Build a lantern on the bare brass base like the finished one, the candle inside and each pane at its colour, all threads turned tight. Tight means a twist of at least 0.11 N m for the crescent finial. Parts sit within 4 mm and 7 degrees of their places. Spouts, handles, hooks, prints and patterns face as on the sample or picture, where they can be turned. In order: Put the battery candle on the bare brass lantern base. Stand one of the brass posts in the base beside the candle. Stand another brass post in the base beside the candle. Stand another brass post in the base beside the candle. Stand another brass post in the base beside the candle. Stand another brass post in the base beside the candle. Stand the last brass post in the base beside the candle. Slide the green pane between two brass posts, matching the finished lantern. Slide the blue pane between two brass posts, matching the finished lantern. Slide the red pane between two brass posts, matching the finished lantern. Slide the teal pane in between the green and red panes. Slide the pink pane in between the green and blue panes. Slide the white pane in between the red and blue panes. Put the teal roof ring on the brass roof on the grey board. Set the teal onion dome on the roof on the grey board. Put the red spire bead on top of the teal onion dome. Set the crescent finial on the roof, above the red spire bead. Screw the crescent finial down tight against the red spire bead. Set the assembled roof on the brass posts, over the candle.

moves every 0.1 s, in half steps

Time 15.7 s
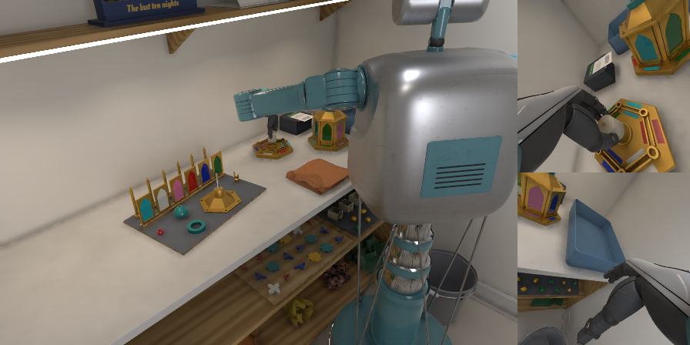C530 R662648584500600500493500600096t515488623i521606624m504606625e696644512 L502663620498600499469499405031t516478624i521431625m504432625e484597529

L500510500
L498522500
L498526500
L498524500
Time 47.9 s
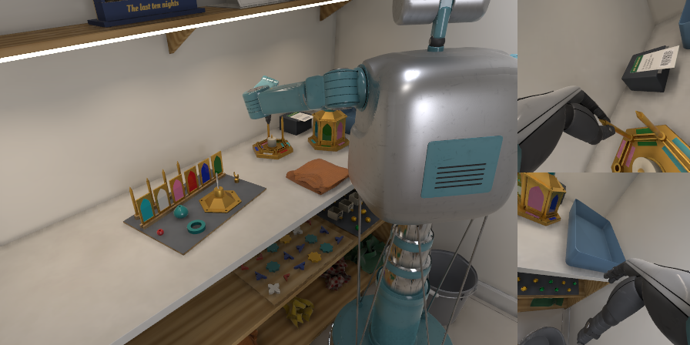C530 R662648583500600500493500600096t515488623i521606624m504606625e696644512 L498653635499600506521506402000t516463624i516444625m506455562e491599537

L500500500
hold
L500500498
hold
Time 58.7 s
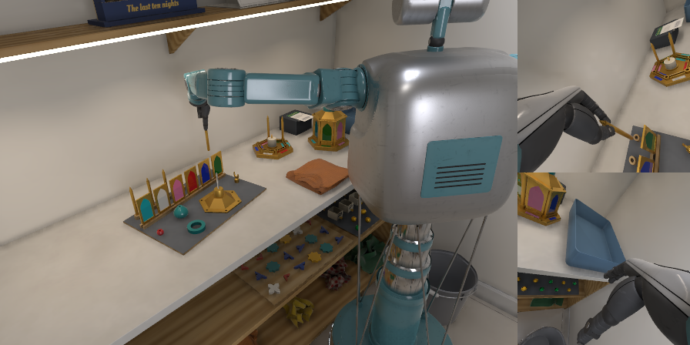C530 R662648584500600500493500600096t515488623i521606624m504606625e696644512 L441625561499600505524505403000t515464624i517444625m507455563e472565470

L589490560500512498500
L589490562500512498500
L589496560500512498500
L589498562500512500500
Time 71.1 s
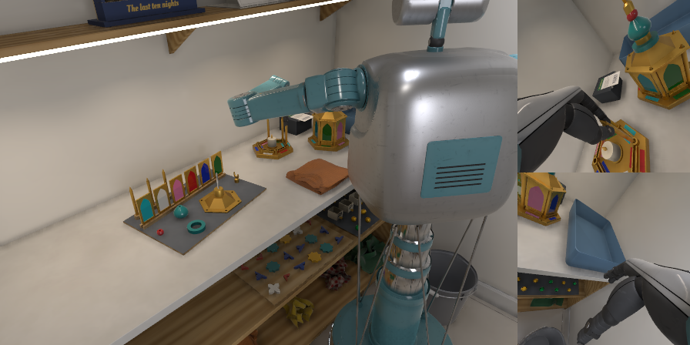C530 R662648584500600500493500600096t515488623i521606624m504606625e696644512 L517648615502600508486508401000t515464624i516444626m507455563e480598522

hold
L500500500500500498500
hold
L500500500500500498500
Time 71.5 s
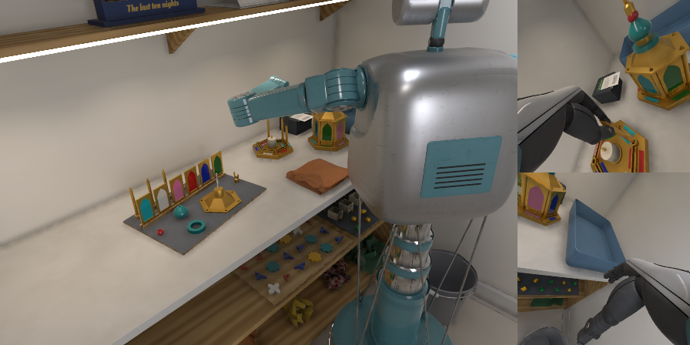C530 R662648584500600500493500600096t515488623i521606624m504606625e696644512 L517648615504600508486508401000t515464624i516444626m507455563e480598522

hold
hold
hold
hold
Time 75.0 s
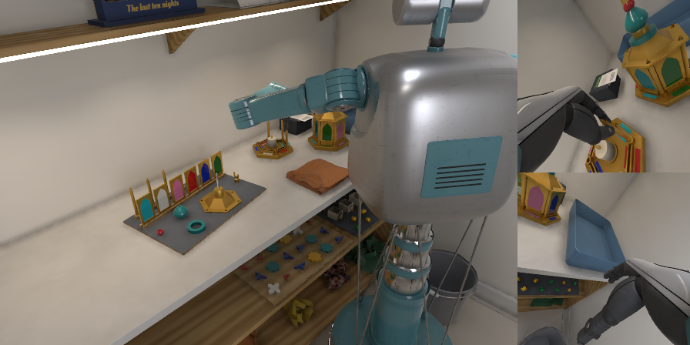C530 R662648583500600500493500600096t515488623i521606624m504606625e696644512 L517653615505600509486509401000t515463624i517444626m507455563e481600521

L500500500
L500500500
L500500500
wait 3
Lt501493498i500508497
Lt500499500i500501500
Lt500501500i500499500
Lt500501500i501498500
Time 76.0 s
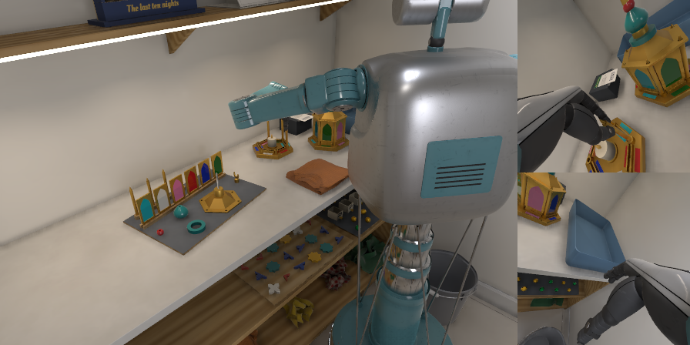C530 R662648584500600500493500600096t515488623i521606624m504606625e696644512 L517653615504600508486508401001t515465624i517443626m507455563e481600521

Lt500502500i500498500
Lt500503500i500497500
Lt500505500i499495500m500502503
Lt500504500m500501504
Lt500502500m500501508
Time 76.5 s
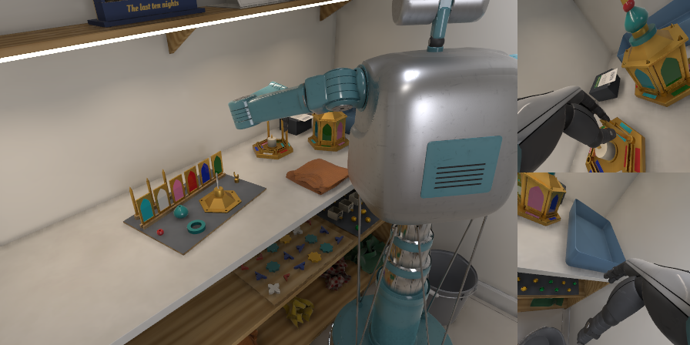C530 R662648584500600500493500600096t515488623i521606624m504606625e696644512 L517653615504600508486508401006t515468624i517439626m507456564e481600521

Li499499499m500500504
Lm500502505
Lm500501504
hold
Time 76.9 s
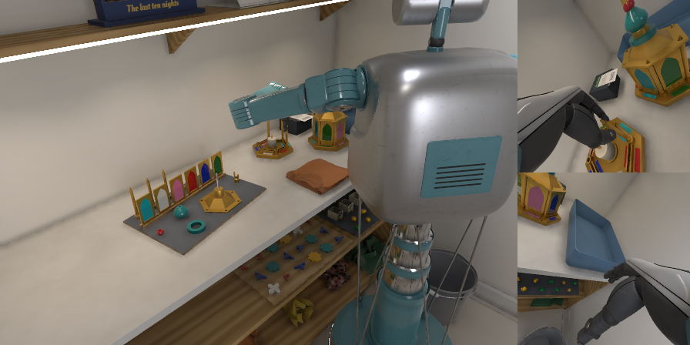C530 R662648584500600500493500600096t515488623i521606624m504606625e696644512 L517653615504600508486508401007t515470624i516437625m507457571e481600521

hold
L500486500t500501500i500499500m499499502
L500470500
L500450500
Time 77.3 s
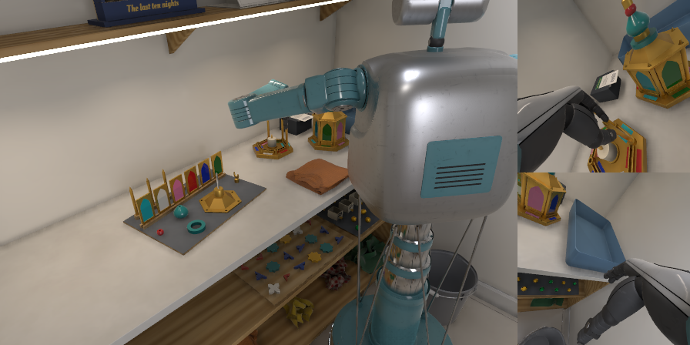C530 R662648584500600500493500600096t515488623i521606624m504606625e696644512 L517650615504600508486508401009t515470624i516436625m506457574e480599521

L496436497e492470501
L483442488500496500500
L467458475498492500500
L443470458498488500500
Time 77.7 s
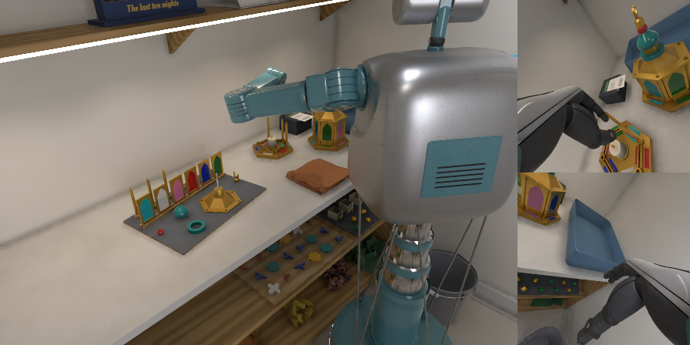C530 R662648584500600500493500600096t515488623i521606624m504606625e696644512 L515639613504600508488508401009t515471624i516436625m506457574e477593518

L425476444500486502500
L416482434500486500500
L412488434498486500500
L412492434498484500500
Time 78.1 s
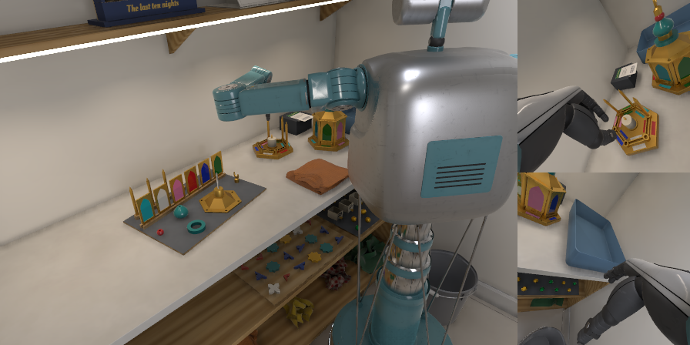C530 R662648584500600500493500600096t515488623i521606624m504606625e696644512 L498634600503600508498508400009t515471624i516436625m506457574e471585502

L412492436498484502500
L414494434498486502500
L414496434498486500500
L412498434498484500500
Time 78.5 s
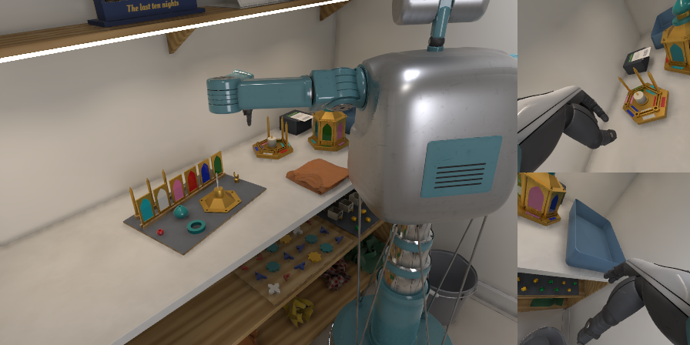C530 R662648584500600500493500600096t515488623i521606624m504606625e696644512 L477633584502600507511507401009t515471624i516436625m506457574e469574486

L412498434498484500500e508460442
L412498434500484502500e511466447
L412500436500484502500e512468453
L412502434498484500500e511476461
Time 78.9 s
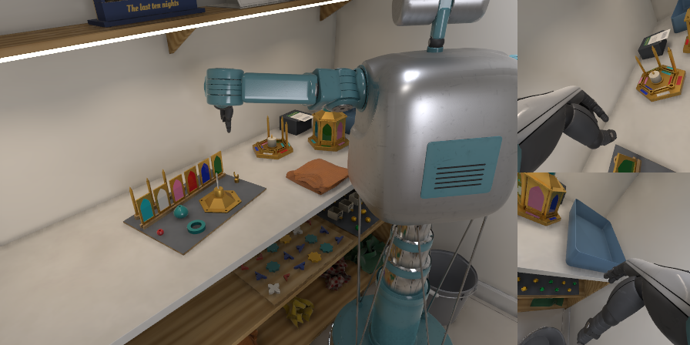C530 R662648584500600500493500600096t515488623i521606624m504606625e696645512 L460632572500600507521507402009t515471624i516436625m506457574e472566474

L412502434498484500500
L412504434498486502500
L412504434498486502500
L412506436500484500500
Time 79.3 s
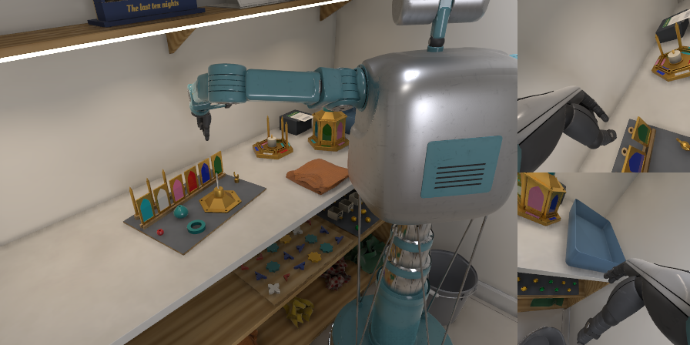C530 R662648584500600500493500600096t515488623i521606624m504606625e696644512 L441633557499600506532506405009t515471624i516436625m506457574e474563468

L412508434500484502500
L412510434498484502500
L414512434498484502500
L416516436498486502500
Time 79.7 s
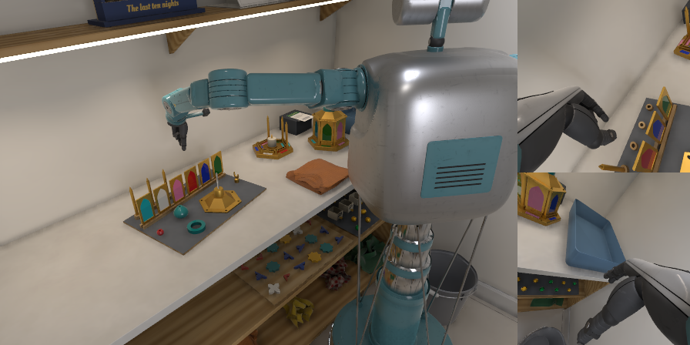C530 R662648584500600500493500600096t515488623i521606624m504606625e696644512 L419635541498600505544505411009t515471624i516436625m506457574e474566465

L419520441498486502500
L436526453500488500500
L454530466500490500500
L476530483
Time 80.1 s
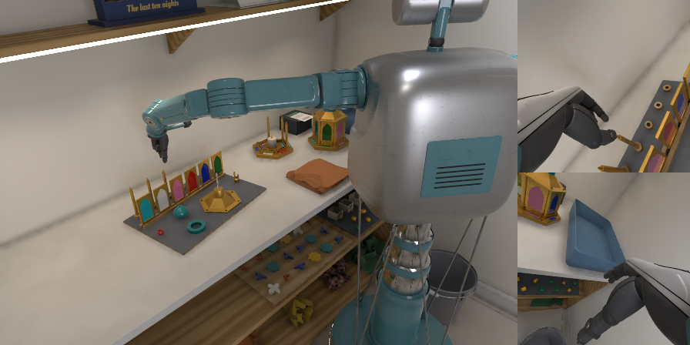C530 R662648584500600500493500600096t515488623i521606624m504606625e696644512 L406640531498600505551505414009t515471624i516436625m506457574e472572468

L493526495498498502500
L498516500
hold
L500500500
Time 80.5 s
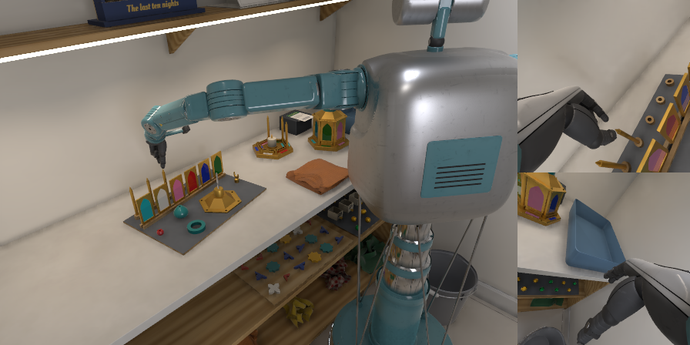C530 R662648584500600500493500600096t515488623i521606624m504606625e696644512 L404644530497600504553505415009t515471624i516436625m506457574e472573469

hold
hold
L502512498
L502526498502500500500
L502540500
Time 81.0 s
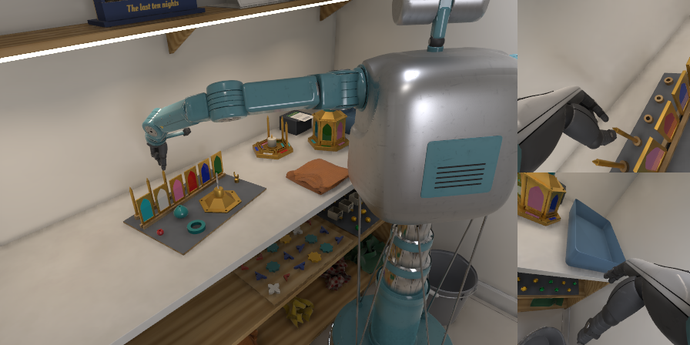C530 R662648584500600500493500600096t515488623i521606624m504606625e696644512 L405647530497600504553505415009t515471624i516436625m506457574e472574469

L500548500
L500542500
L500528500
L500512500
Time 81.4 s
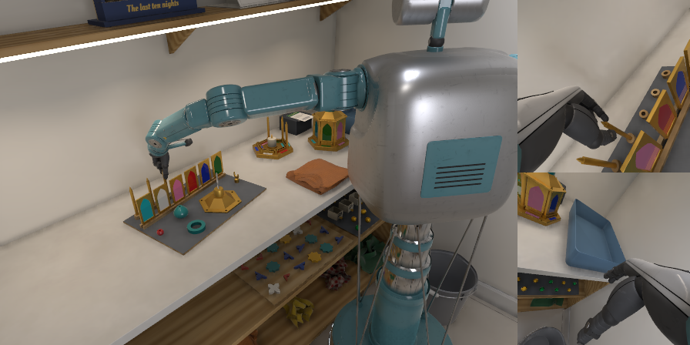C530 R662648584500600500493500600096t515488623i521606624m504606625e696644512 L405655530497600505553505415009t515471624i516436625m506457574e471578472

hold
hold
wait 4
L500502498
hold
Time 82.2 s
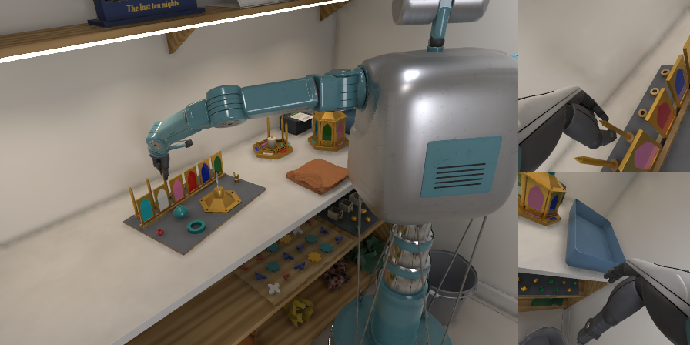C530 R662648584500600500493500600096t515488623i521606624m504606625e696644512 L405656529497600505553505415009t515471624i516436625m506457574e471578472

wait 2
Lt500495500i500503500
hold
Li500503500
Lt500496500i500504500
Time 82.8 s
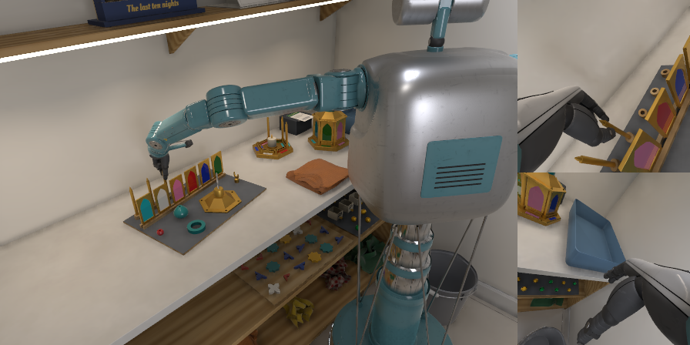C530 R662648584500600500493500600096t515488623i521606624m504606625e696644512 L405656529497600505553505415004t515466624i516438625m506457574e471578472

Lt500496500
Lt500496500i500504500
Lt500496500i500504500
Lt500498499i500502499
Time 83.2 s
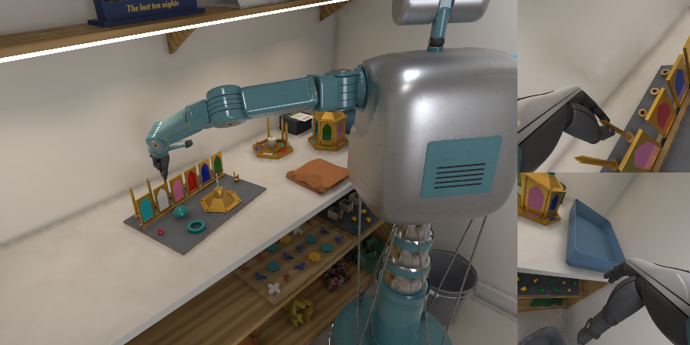C530 R662648584500600500493500600096t515488623i521606624m504606625e696644512 L405656529497600505553505415000t515464625i516441626m506456574e471578472

Lt501494498i501506498m500500498
Lt501491496i502509496m500500497
Lt501490497
Lt501490497i502509497m500500497
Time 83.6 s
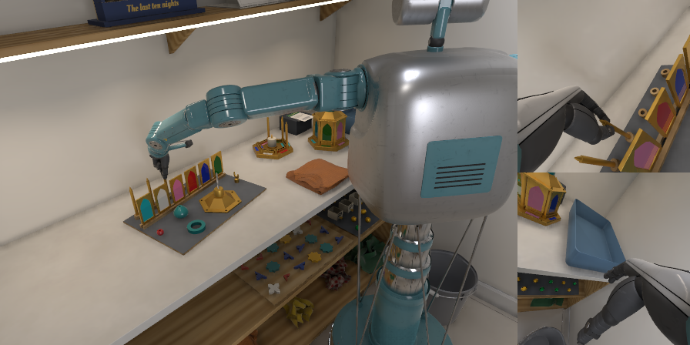C530 R662648584500600500493500600096t515488623i521606624m504606625e696644512 L405656529497600505553505415000t515463624i516442625m506456572e471578472

Li501509497m500500497
Lm500500497
Lm500500497
L500498500
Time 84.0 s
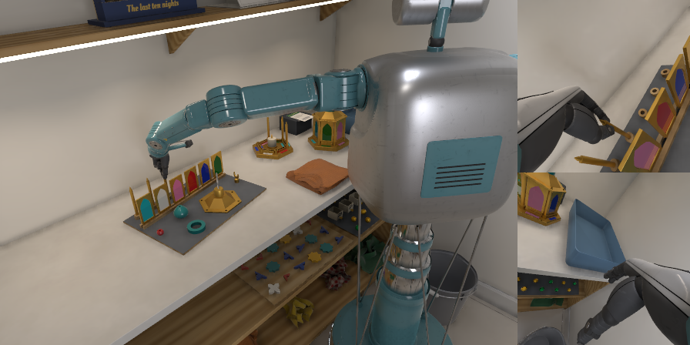C530 R662648584500600500493500600096t515488623i521606624m504606625e696644512 L405656529497600505553505415000t515462624i516442625m506456569e471578472

L500496500m500500497
L500490500
L500482500m500500497
L500472500
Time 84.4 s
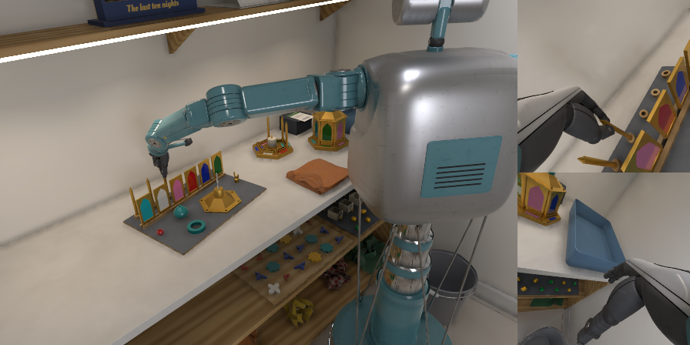C530 R662648584500600500493500600096t515488623i521606624m504606625e696644512 L405654529497600505553505415000t515462624i516442625m506456566e471577471

L500460500m500500497
L503446504
L511436511500502500500
L521432525500504500500
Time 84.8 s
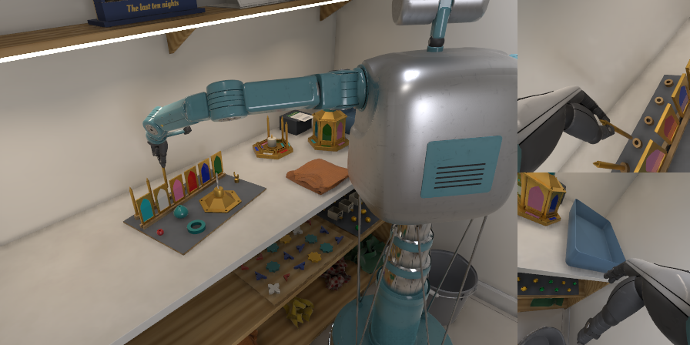C530 R662648584500600500493500600096t515488623i521606624m504606625e696644512 L405643531497600505552505415000t515462624i516442625m506456563e472572468

L531432538500506500500
L544438550500506500500
L554450564500506500500
L563462573500508500500
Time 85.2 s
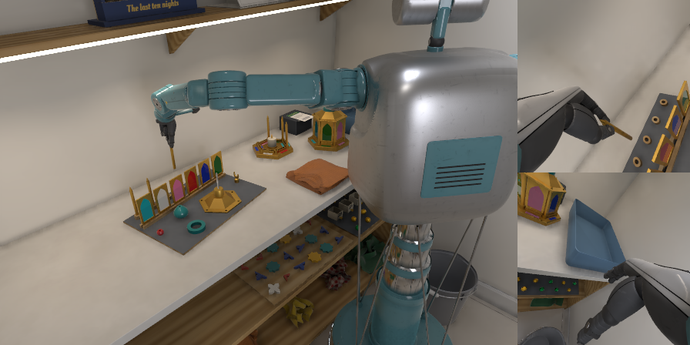C530 R662648584500600500493500600096t515488623i521606624m504606625e696644512 L414630541497600504549505413000t515462624i516442625m506456563e473566467

L566470577502508500500
L568478580502508498500
L568484580500508498500
L570490582500508500500
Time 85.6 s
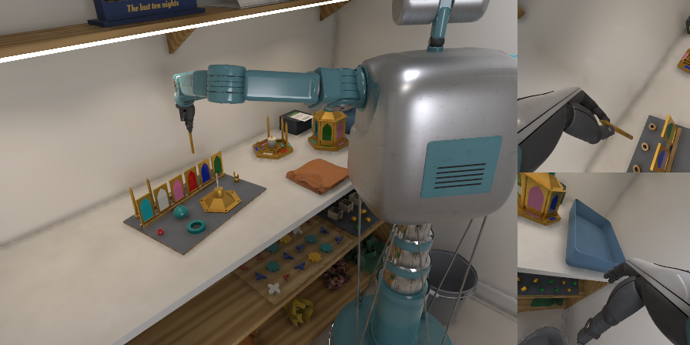C530 R662648584500600500493500600096t515488623i521606624m504606625e696644512 L427625556497600505544506410000t515462624i516442625m506456563e472564471

L570492582502508500500
L570494582502508500500
L570498580502508500500
L570502580500508498500
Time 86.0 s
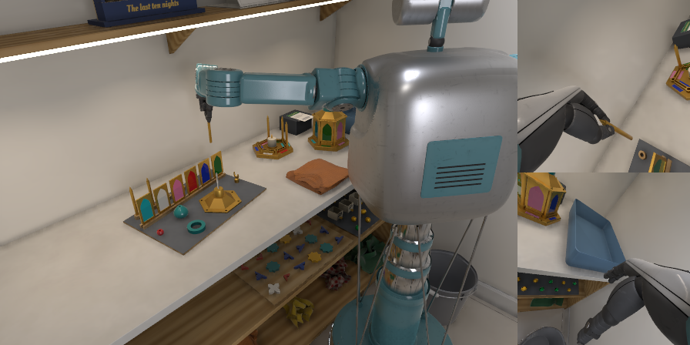C530 R662648584500600500493500600096t515488623i521606624m504606625e696644512 L444623576497600506538506408000t515462624i516442625m506456563e470569480

L570504582500508498500
L570506582500508500500
L570510582502508500500
L568512580502508500500
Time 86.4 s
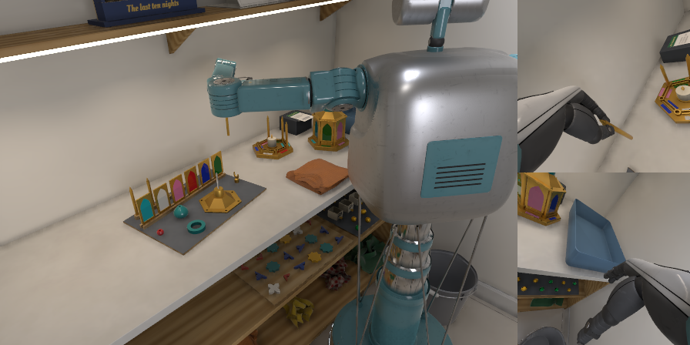C530 R662648584500600500493500600096t515488623i521606624m504606625e696644512 L458625591498600505533506406000t515462624i516442625m506456563e470580495

L568516580500508500500
L568524580500508500500e522540580
L566530577502508502500
L561536571502508502500
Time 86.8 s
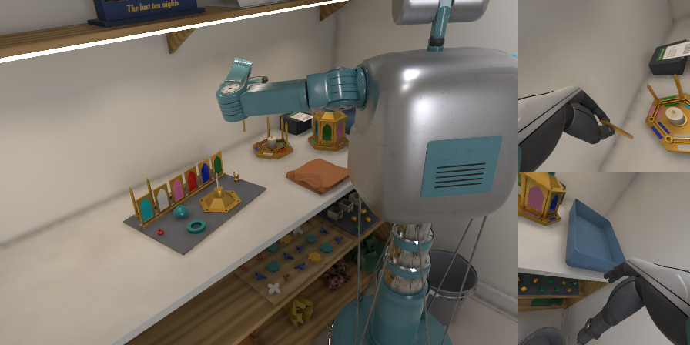C530 R662648584500600500493500600096t515488623i521606624m504606625e696644512 L474630611498600506527506404000t515462624i516442625m506456563e474589512

L556546564500508500500
L546550552502506500500
L533550539502506500500
L521546525
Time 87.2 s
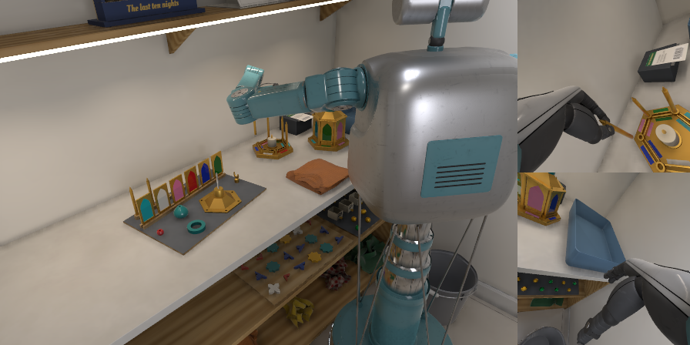C530 R662648584500600500493500600096t515488623i521606624m504606625e696644512 L484640622498600506522506403000t515462624i516442625m506456563e481596523

L512536514
L505526505500502500500
L502516500
L500508500
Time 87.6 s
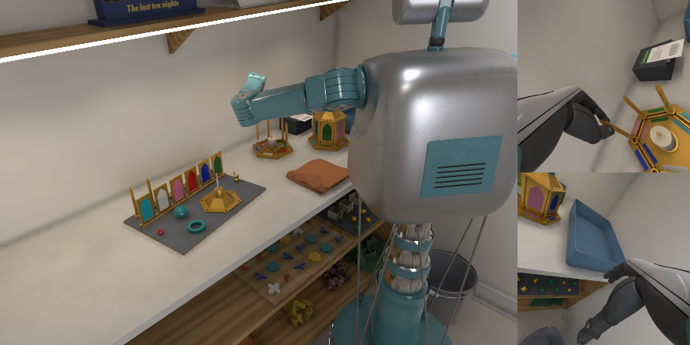C530 R662648584500600500493500600096t515488623i521606624m504606625e696644512 L486646624499600506520506402000t515462624i516442625m506456563e483599525

hold
hold
hold
hold
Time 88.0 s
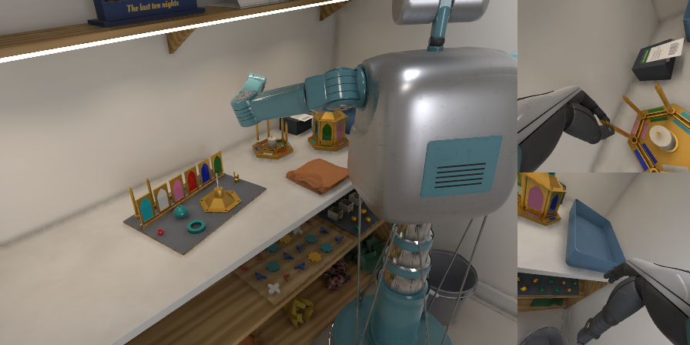C530 R662648584500600500493500600096t515488623i521606624m504606625e696644512 L486647624499600506520506402000t515462624i516442625m506456563e483599525

hold
hold
L498500500
L498502500498500500500
